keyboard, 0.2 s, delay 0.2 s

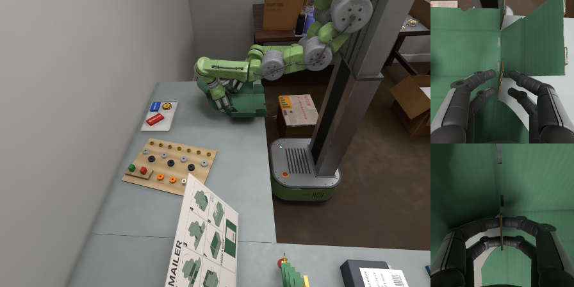R 31 807 1187, -54 84 4, -8 0 -100, 0, tips 18 -8 129, 18 6 129, -18 7 130, -18 -8 130. L 4 772 972, 40 92 -3, -6 0 -100, 22, tips 19 19 146, 18 -19 146, -18 -19 146, -18 19 146. Base. Camera 852, -6 73 68, 100 8 0

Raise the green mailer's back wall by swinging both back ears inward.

L> d1 f1 x12 thumb 0 -2 0 index 0 2 0 middle 0 2 0 ring 0 -2 0
